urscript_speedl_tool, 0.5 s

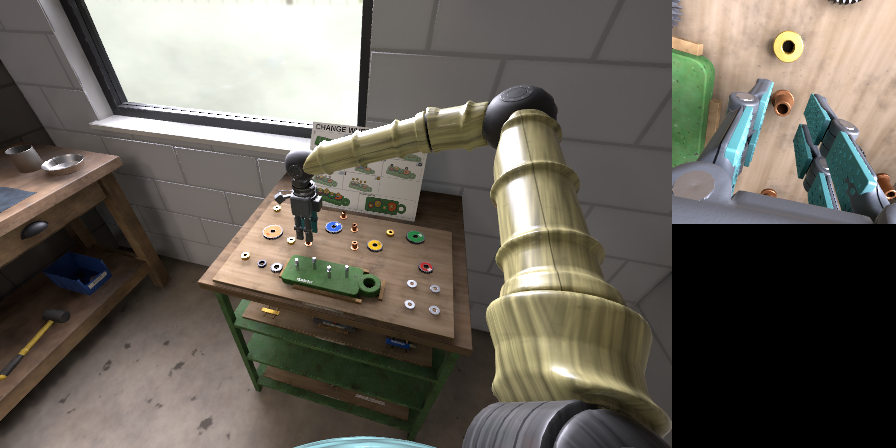R -90 608 695, 0 100 0, 27 0 96, 32. Base. Head -29 40. Camera 675, 0 64 77, 100 0 0

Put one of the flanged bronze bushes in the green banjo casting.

speedl(in_tool([-0.001, -0.002, 0.051, 0.00, 0.00, 0.00]), a=5)
rq_move(183)
set_base([0.000, 0.000, 0.000])
set_head([0.00, 0.00])
